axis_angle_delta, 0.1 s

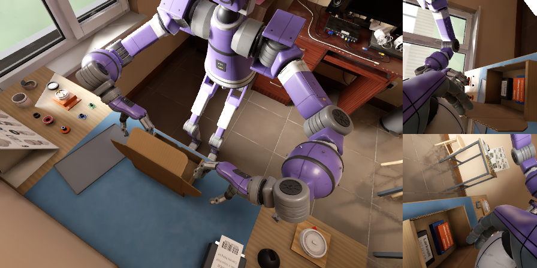R 519 -87 180, 44 27 -86, -44 90 6, 60, tips 15 9 124, 21 84 125, 4 84 125, -12 85 122. L 572 217 244, 49 -44 -75, 58 81 -9, 60, tips 15 -9 124, 21 -84 125, 4 -84 125, -12 -85 122. Base. Camera 732 231 786, -48 -18 -86, -50 86 9

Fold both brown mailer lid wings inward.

right position: 2.8 -3.2 2.7; rotation: 0.08 -0.42 0.90 13.3; gripper: 6.0; thumb: 0.0 0.1 0.0; index: 0.0 0.0 0.0; middle: 0.0 0.0 0.0; ring: 0.0 0.0 0.0
left position: 0.5 -1.0 -1.6; rotation: 0.28 -0.32 -0.90 13.3; gripper: 6.0; thumb: 0.0 0.0 0.0; index: 0.0 0.0 0.0; middle: 0.0 0.0 0.0; ring: 0.0 0.0 0.0
base: 0.0 0.0 0.0
